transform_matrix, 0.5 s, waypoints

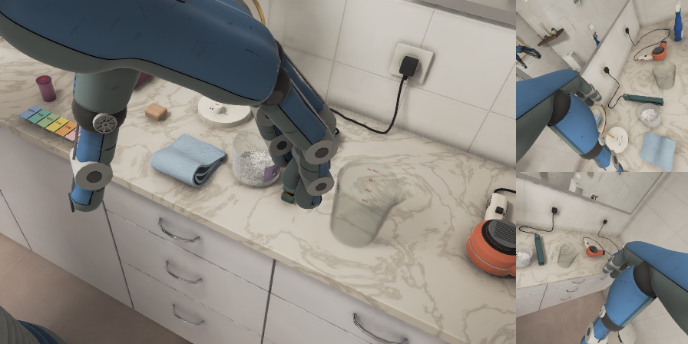R 627 -314 453, 0 0 -100, 100 0 0, 154, tips 26 -17 196, 37 167 199, 7 168 200, -22 168 194. L 705 230 425, 0 0 -100, -100 0 0, 154, tips 26 17 196, 37 -167 198, 7 -168 200, -22 -169 194. Camera 584 -595 742, 25 66 -71, 95 -29 6
right matrix: -0.001 1.000 -0.001 0.627 1.000 0.001 0.000 -0.314 0.000 -0.001 -1.000 0.453; gripper: 0.154; thumb: 0.026 -0.017 0.196; index: 0.037 0.167 0.199; middle: 0.007 0.168 0.200; ring: -0.022 0.168 0.194
left matrix: 0.000 -1.000 -0.002 0.705 -1.000 0.000 0.001 0.230 -0.001 0.002 -1.000 0.425; gripper: 0.154; thumb: 0.026 0.017 0.196; index: 0.037 -0.167 0.198; middle: 0.007 -0.168 0.200; ring: -0.022 -0.169 0.194

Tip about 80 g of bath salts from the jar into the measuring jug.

right matrix: 0.045 0.998 0.033 0.631 0.998 -0.046 0.034 -0.287 0.035 0.032 -0.999 0.433; gripper: 0.148; thumb: 0.026 -0.012 0.197; index: 0.037 0.161 0.200; middle: 0.007 0.162 0.200; ring: -0.022 0.162 0.194
left matrix: 0.000 -1.000 -0.001 0.705 -1.000 0.000 0.001 0.229 -0.001 0.001 -1.000 0.426
